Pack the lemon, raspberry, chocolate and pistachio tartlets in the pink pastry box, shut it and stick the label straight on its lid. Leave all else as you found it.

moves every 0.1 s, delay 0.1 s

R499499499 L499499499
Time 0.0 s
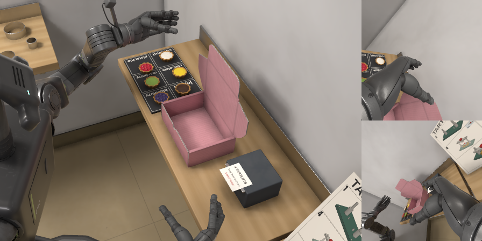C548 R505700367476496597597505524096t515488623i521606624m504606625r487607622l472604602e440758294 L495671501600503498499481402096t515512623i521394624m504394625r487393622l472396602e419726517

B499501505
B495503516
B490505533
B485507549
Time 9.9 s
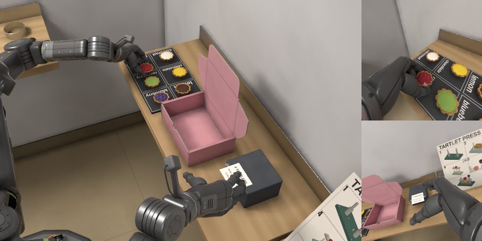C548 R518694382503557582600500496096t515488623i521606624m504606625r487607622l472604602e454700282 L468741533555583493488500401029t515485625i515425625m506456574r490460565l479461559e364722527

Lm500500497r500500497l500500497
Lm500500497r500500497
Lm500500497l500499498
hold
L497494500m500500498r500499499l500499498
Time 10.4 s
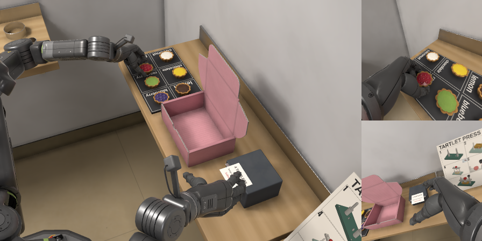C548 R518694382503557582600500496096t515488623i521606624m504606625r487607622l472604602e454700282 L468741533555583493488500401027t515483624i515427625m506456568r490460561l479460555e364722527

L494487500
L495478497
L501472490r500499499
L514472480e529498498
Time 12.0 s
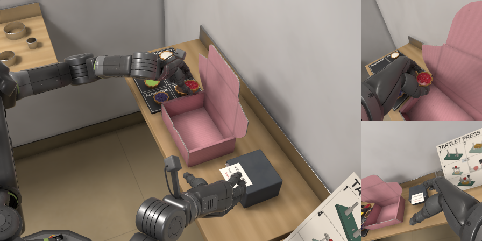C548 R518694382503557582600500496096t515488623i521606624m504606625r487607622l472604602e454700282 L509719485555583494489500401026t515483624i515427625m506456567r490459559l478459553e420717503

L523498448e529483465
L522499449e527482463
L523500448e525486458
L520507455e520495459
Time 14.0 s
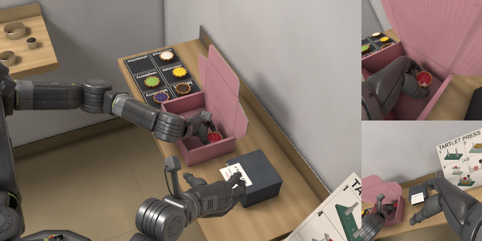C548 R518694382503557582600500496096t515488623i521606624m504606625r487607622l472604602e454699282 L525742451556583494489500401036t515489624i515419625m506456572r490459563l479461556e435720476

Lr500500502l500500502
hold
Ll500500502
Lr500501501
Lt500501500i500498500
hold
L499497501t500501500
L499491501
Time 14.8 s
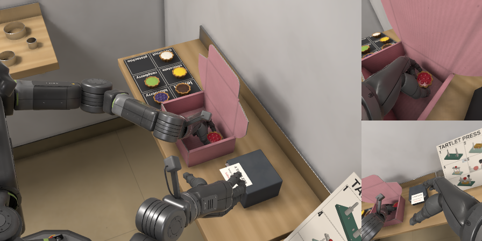C548 R518694382503557582600500496096t515488623i521606624m504606625r487607622l472604602e454699282 L525742451556583494489500401038t515489624i515417625m506456574r490460566l479461560e435720476

L499483500
L499471500
L498462501t500503500i500498500
L495458507t500504500i500496500e505477504
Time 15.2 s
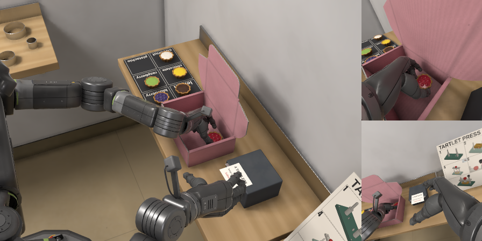C548 R518694382503557582600500496096t515488623i521606624m504606625r487607622l472604602e454700282 L525736451556583494489500401038t515490624i515416625m506456574r490460566l479461560e436717476

L492460515t500504500e501478512
L486473531e493489525
L480486543e485500534
L477496550e478501542
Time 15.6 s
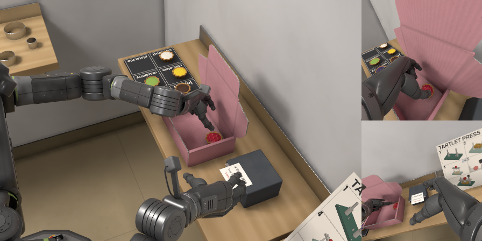C548 R518694382503557582600500496096t515488623i521606624m504606625r487607622l472604602e454700282 L522721457556583494489500401044t515494624i515413625m506456574r490460566l479461560e435710481

L477497550e475496544
L477498550e473497541
L477499549500500501500e472501536
L478501549500500502500e471502532
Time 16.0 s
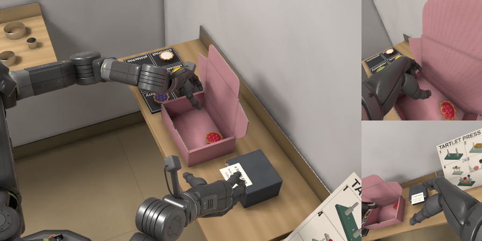C548 R518694382503557582600500497096t515488623i521606624m504606625r487607622l472604602e454700282 L514720477556583494489500401044t515494624i515413625m506456574r490460566l479461560e425710499

L478503550500500502500e471503530
L479504550500500503500e471502527
L480506551500500504500e471501524
L481508550500500505500
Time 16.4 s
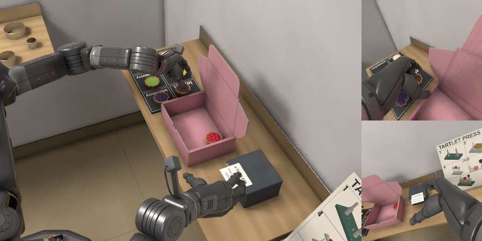C548 R518694382503557582600500496096t515488623i521606624m504606625r487607622l472604602e454700282 L505721497553584494489500401044t515494624i515413625m506456574r490460566l479461560e413711511

L482510549501500506500
L484511547501500506500
L486511544501500506500
L489509533500500505500
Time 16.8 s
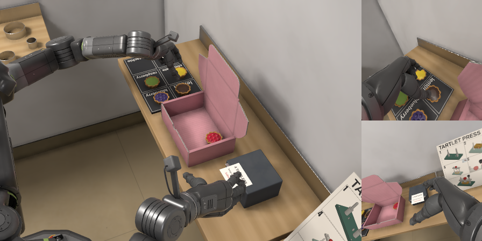C548 R518694382503557582600500496096t515488623i521606624m504606625r487607622l472604602e454699282 L498726517546588495489500401044t515494624i515413625m506456574r490460566l479461560e403712519

L492505522500500503500
L496502511e495497504
hold
hold
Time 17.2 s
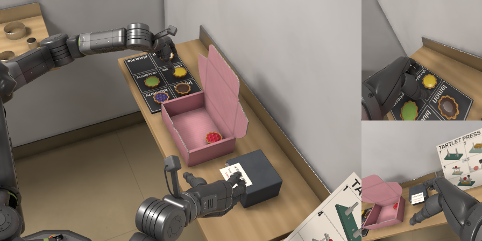C548 R518694382503557582600500496096t515488623i521606624m504606625r487607622l472604602e454700282 L495729527542591495489499401045t515494624i515413625m506456574r490460566l479461560e398711521

hold
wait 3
L499500500
hold
hold
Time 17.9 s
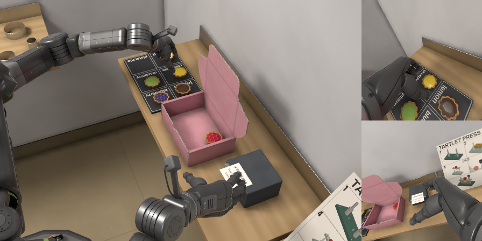C548 R518694382503557582600500496096t515488623i521606624m504606625r487607622l472604602e454700282 L495729527542591495489500401045t515494624i515413625m506456574r490460566l479461560e398711521

hold
L500504500
L502510500
L504515500
L505516500
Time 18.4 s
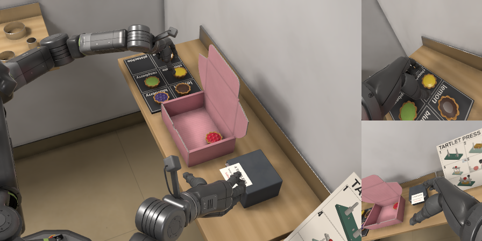C548 R518694382503557582600500496096t515488623i521606624m504606625r487607622l472604602e454700282 L495731527542591495489499401045t515494624i515413625m506456574r490460566l479461560e398712521

L505517499
L504515499t500498500i500504500
L503512500t500495500i500506500
L502510500
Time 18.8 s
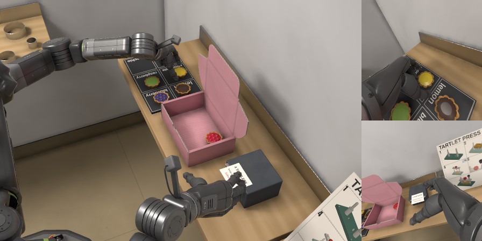C548 R518694382503557582600500496096t515488623i521606624m504606625r487607622l472604602e454700282 L498738527542591495489500401044t515494624i515413625m506456574r490460566l479461560e399715520

L501506500t500496500
Lt500499500i500503500
Lt500496500i501506500m500500498r500500498l500499498
Li501506500m500500497r500500497l501500497
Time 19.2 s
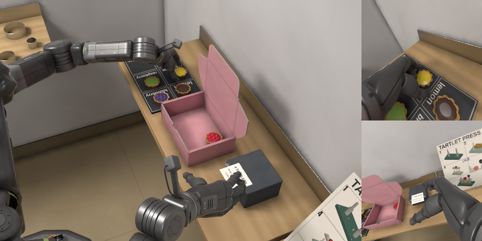C548 R518694382503557582600500496096t515488623i521606624m504606625r487607622l472604602e454700282 L499741527542591495489499401037t515489625i515419625m506456574r490460566l479461560e400716519

Lt500495500i500506500m500500497r500500497l501500497
Lt500494500i500505500m500500497r500500497l501500497
Lt500494500i500505500m500500497r500500497
Lt500494499i500505499m500500497l500499498
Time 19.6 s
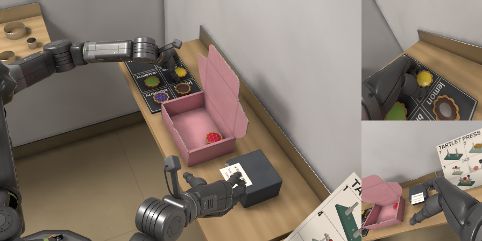C548 R518694382503557582600500496096t515488623i521606624m504606625r487607622l472604602e454700282 L499741527542591495489499401029t515485625i515426625m506456571r490460562l479461556e400716519

Lt500494499i501505499m500500497r500499498
Lt500494499i501506499l500499499
Ll500499499
Lr499499499
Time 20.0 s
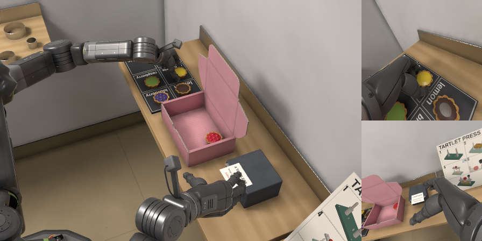C548 R518694382503557582600500496096t515488623i521606624m504606625r487607622l472604602e454700282 L499741527542591495489499401027t515484624i515427625m506456567r490459560l479460554e400716519

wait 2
L496491500
L494483499
L494473494
L497469486e507486499
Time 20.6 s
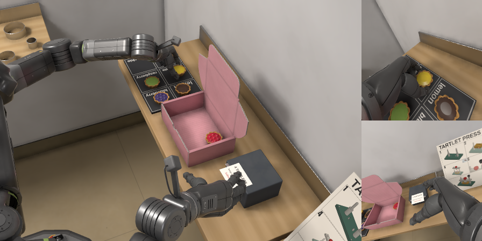C548 R518694382503557582600500496096t515488623i521606624m504606625r487607622l472604602e454700282 L497737527542591495489500401026t515483624i515427625m506456567r490458559l478459554e399715520

L503470470e517486493
L510475457500499500500e526489486
L514480450500498500500e533492480
L515481449e535491476
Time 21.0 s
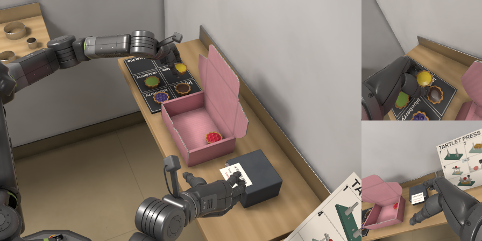C548 R518694382503557582600500496096t515488623i521606624m504606625r487607622l472604602e454699282 L500726514542591495489499401026t515483624i515427625m506456567r490458559l478459554e405711517

L516484449e534491473
L518486448500499500500e535491469
L519491449e534492467
L521494449e532493464
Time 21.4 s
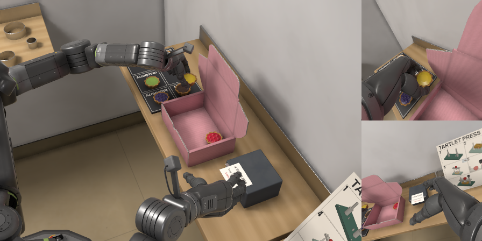C548 R518694382503557582600500496096t515488623i521606624m504606625r487607622l472604602e454699282 L507720493542591496492500400026t515483624i515427625m506456567r490458559l478459554e419707507

L522498450e529492463
L521503454e525486466
L516516465e515488478
L510527479e507498488
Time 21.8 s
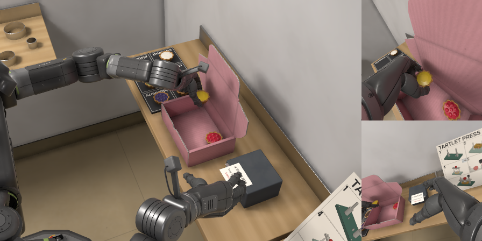C548 R518694382503557582600500496096t515488623i521606624m504606625r487607622l472604602e454699282 L516721473542591497492500400026t515483624i515427625m506456567r490458559l478459554e430703493

L503536492e501512496
L499538498
L498530501
L499521501t500496500i500504500
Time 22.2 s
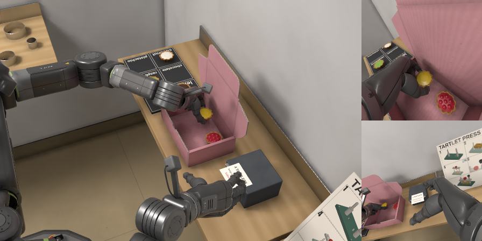C548 R518694382503557582600500496096t515488623i521606624m504606625r487607622l472604602e454700282 L518735469542591496492500400026t515483624i515427625m506456567r490458559l478459554e432706490

L499515500t500499500i500501500
L498512500t500501500i500499500
L498507500t500501500i500499500
Lt500502500i500498500
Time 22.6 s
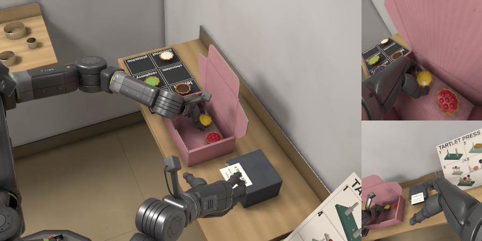C548 R518694382503557582600500496096t515488623i521606624m504606625r487607622l472604602e454699282 L518742469542591496492500400028t515484624i515426625m506456567r490458559l478459554e431710490

Lt500503500i500498500
Lt500505500i500494500m500500501r500500501l500500501
Lt500503500i500494500m500500504r500500502l500502503
Lt500501500m500500506l500501504
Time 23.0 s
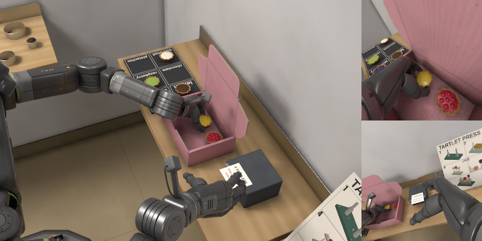C548 R518694382503557582600500496096t515488623i521606624m504606625r487607622l472604602e454699282 L518742469542591496492500400034t515488624i515421625m506456567r490459559l478459554e431711490

Lm500500505r500500502l501501504
L499498501m500500503r500500502
Lm500500502r500500502
Lr500500502l500500501
Lr500500502
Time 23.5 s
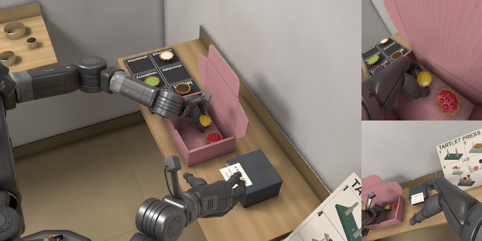C548 R518694382503557582600500496096t515488623i521606624m504606625r487607622l472604602e454699282 L518742469542591496492500400036t515488624i515419625m506457574r490459563l479461559e431711490

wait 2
Lt500502500i500498500r500501501
hold
Li500498500r500501501
hold
L499495501
L499488501
L499476501
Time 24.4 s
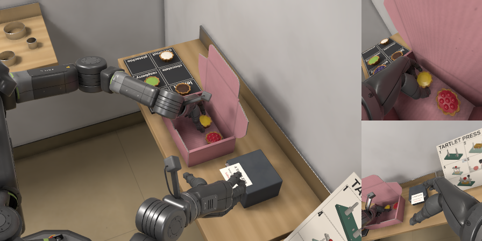C548 R518694382503557582600500496096t515488623i521606624m504606625r487607622l472604602e454699282 L518741469542591496492500400039t515490624i515416625m506457574r490460566l478461559e431711490

L498464500e504479499
L497457504t500504500i500496500e503475502
L493457511e499474507
L487467524e490476519
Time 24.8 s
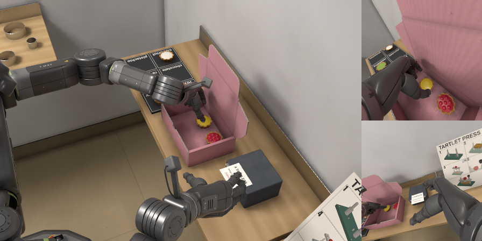C548 R518694382503557582600500496096t515488623i521606624m504606625r487607622l472604602e454699282 L518727470542591496492500400042t515492624i515414625m506457574r490460566l478461559e432704490

L481479538e480483531
L477493548500501502500e474494536
L476499552501503505500e473500534
L479502546502505509500e477499526
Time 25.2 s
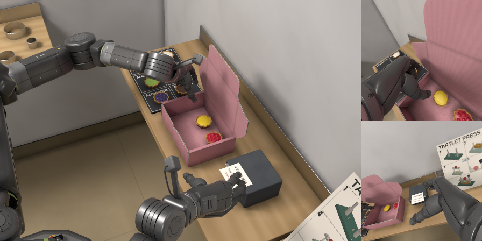C548 R518694382503557582600500497096t515488623i521606624m504606625r487607622l472604602e454699282 L510720486541591496491500400044t515494624i515413625m506457574r490460566l478461559e425697501

L483506538503507513500e484497517
L489508528503508515500e493495507
L493509521503509516500
L496510516503509516500
